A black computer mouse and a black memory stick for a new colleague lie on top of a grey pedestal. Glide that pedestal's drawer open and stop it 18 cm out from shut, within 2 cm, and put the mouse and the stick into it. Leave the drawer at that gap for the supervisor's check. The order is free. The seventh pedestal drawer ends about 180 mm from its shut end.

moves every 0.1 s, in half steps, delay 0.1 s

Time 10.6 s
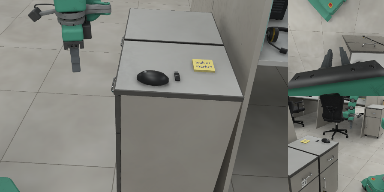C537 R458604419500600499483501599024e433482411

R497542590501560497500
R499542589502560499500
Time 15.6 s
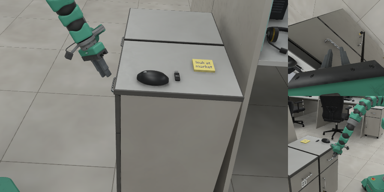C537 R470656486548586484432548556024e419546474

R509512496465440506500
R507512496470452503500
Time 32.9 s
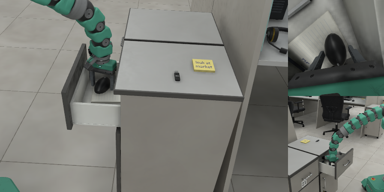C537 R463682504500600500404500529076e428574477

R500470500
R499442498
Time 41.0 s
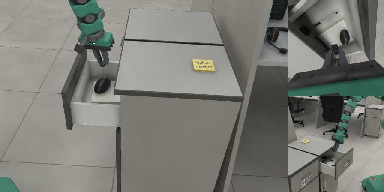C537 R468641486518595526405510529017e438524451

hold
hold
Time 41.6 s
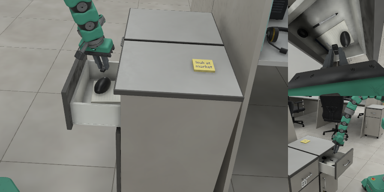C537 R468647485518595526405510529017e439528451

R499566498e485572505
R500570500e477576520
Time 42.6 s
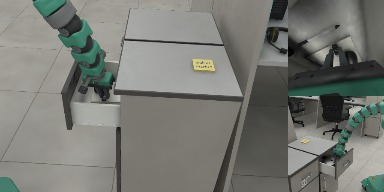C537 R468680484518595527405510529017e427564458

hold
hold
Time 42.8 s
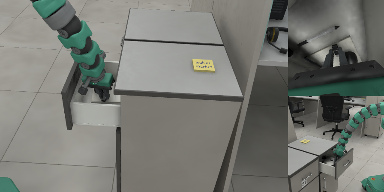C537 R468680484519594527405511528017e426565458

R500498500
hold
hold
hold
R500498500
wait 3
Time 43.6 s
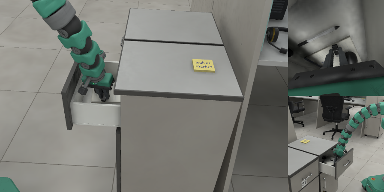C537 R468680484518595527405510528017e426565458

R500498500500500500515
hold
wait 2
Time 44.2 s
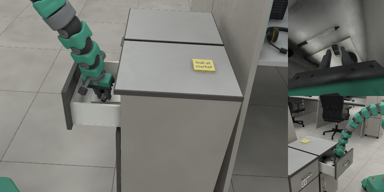C537 R467680484518595527405510528032e426565458

R500440500
R497422499e521422474
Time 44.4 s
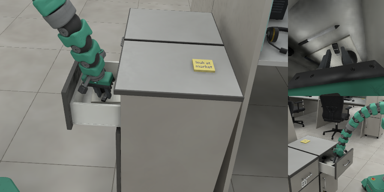C537 R468677485519594527405511529032e427562457

R498412501e520414468
R501408502e517416467
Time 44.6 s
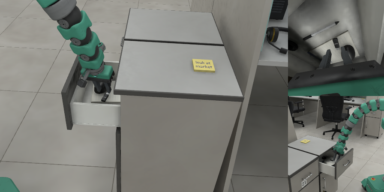C537 R468670484519594527405510529032e430554454

R500412500e504426467
R498412501e493432468
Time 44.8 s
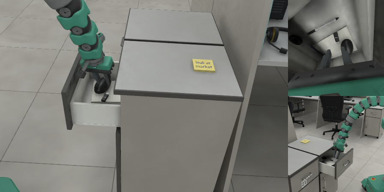C537 R468660484519594527405511529032e431545451

R498408501e489432463
R497406499e496430460
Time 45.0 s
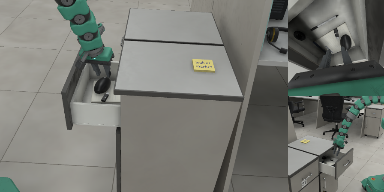C537 R468651485519594527405511529032e431537447

R500398500e505422455
R502392499e511416454
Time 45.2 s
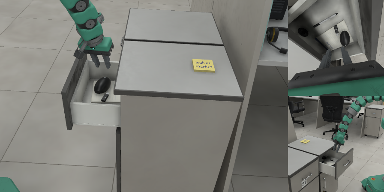C537 R467641485519594527405510529032e430530442

R501400497e518418464
R499418498e519428480
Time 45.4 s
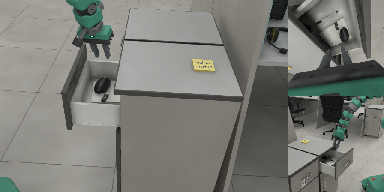C537 R468630485519594527405511529032e431521438

R500448496e512454488
R497478495e507478496
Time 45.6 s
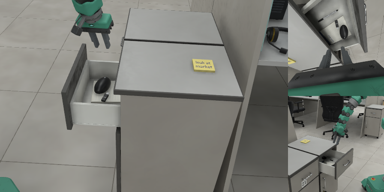C537 R468621485519594527405511529032e432513435

Re502496499
hold
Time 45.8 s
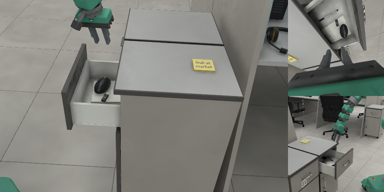C537 R468619485519594527405511529032e433511435

hold
hold
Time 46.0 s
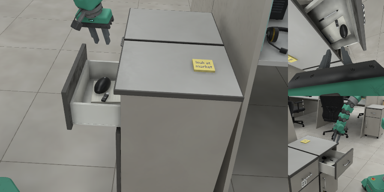C537 R468619485518595527405510529032e433511434

hold
hold
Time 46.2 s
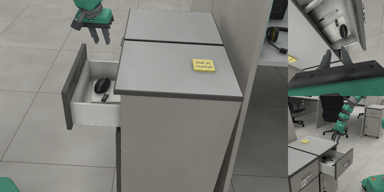C537 R468619485518595527405510529032e433511434

hold
hold
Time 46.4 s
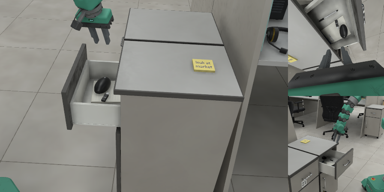C537 R468619485518595527405510529032e433511434

hold
hold
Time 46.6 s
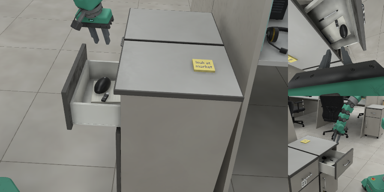C537 R468619485518595527405510529032e433511434

hold
hold
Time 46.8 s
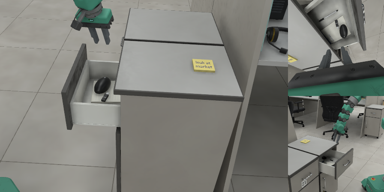C537 R468619485518595527405510529032e433511434

done
